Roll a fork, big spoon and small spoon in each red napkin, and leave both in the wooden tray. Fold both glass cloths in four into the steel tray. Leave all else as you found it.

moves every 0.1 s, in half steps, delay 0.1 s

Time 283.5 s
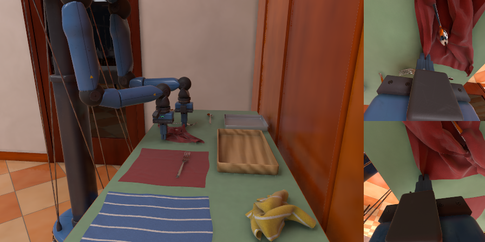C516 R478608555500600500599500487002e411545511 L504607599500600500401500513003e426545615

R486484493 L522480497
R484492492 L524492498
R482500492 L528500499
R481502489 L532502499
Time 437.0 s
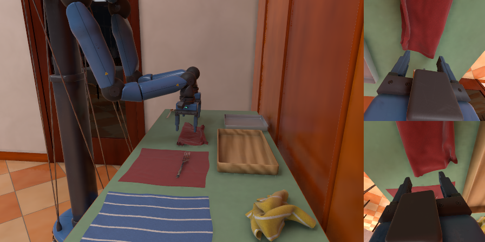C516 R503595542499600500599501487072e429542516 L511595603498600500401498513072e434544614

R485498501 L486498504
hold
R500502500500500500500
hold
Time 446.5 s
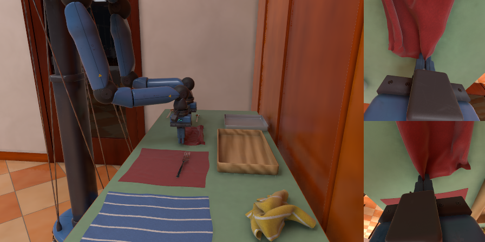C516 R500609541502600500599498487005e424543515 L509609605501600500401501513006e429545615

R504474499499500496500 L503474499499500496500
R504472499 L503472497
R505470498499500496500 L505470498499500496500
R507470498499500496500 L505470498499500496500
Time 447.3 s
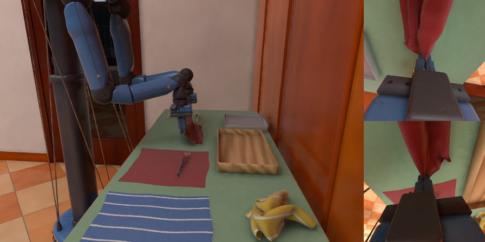C516 R502596540508600499599492487005e422543514 L511596604507600499401507513006e428545615

R507460479499500491500 L505460480498500493500
R507462475498500493500 L506462477498500493500
R507466473498500493500 L507466473498500493500
R510474472500500494500 L510472472500500494500
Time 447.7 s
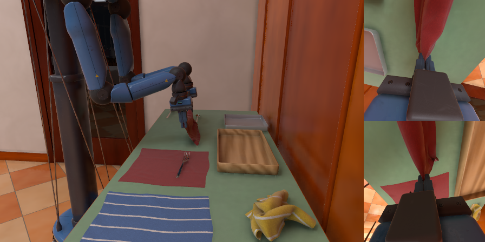C516 R504587536513599498598487487005e421544513 L512588600513599498402513513006e427545615

R511480470500500494500 L510480472500500494500
R512488466498500495500 L511488468498500495500
R513494464498500495500 L511494463498500495500
R516496459499500496500 L513496458499500496500
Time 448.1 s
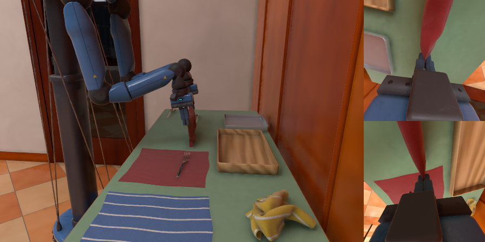C516 R506583529518598498598482487005e420544512 L515583593518598498402518513006e429544614

R517496451499500496500 L517496451499500496500
R519496445499500496500 L521496446499500496500
R520498443499500496500 L520496443499500496500
R520498441498500495500 L520496443
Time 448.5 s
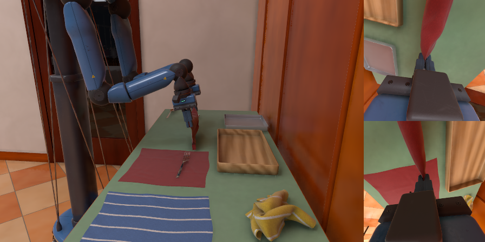C516 R510582518521598498597479487004e421544511 L518582582521598497403521513006e433544612

R520498441 L520498443499500497500
R519496445499500497500 L520498443499500496500
R518496447499500496500 L518496447
R517498451 L517496453499500497500
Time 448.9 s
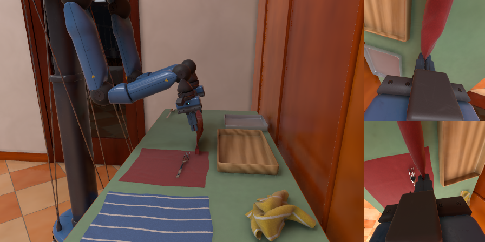C516 R514582505523597497596477488004e423543509 L523582569524597498404524512006e440543607

R513498456499502497500 L513498458
R510498465 L510498465499502497500
R509498475499500497500 L509496475
R505498487 L505498487
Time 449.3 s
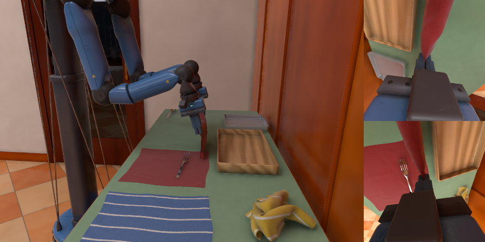C516 R518582496525597497596475487004e426543507 L526582560525597497404525513006e445541602

hold
hold
hold
hold
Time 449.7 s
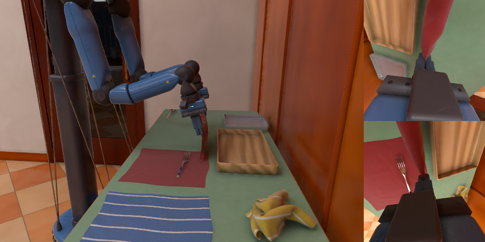C516 R518582494526597496596474487004e426543507 L527582558525597497404525513006e445541602

L500498500
hold
hold
hold
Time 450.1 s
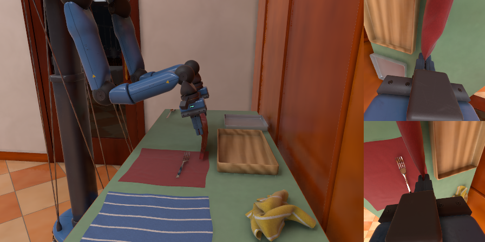C516 R518582494526597496596474487004e426543507 L527582558525597497404525513006e445541601

hold
R491498514 L491498514
R481498529501500503500 L483498530499500502500
R475498542501500504500 L475498542
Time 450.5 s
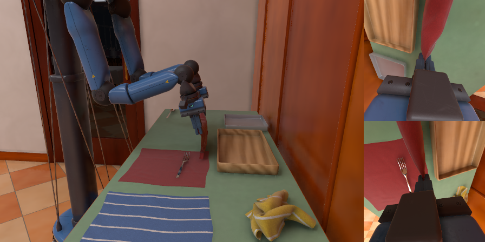C516 R517582496525597497596474487004e425543507 L526582560525597497404525513006e445541602

R470496549501500504500 L470496549501500504500
R466496554501500504500 L466498556
R465498558501500504500 L465498558501500504500
R464498561502500505500 L462498561502500507500
